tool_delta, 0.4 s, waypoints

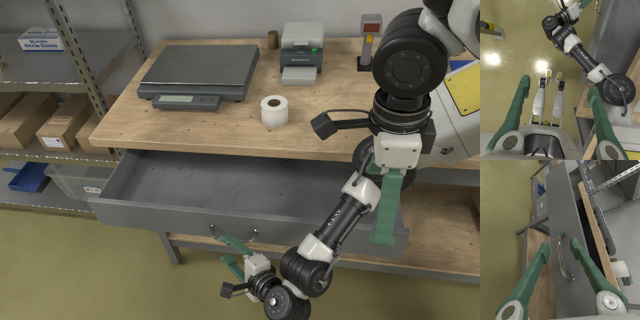R -128 822 528, -56 30 77, 9 -91 41, 44. L 162 463 367, 0 100 0, 21 0 98, 124. Camera 1644, -8 69 72, 99 12 0

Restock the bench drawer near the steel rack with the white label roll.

R502595522525488524540 L500500500
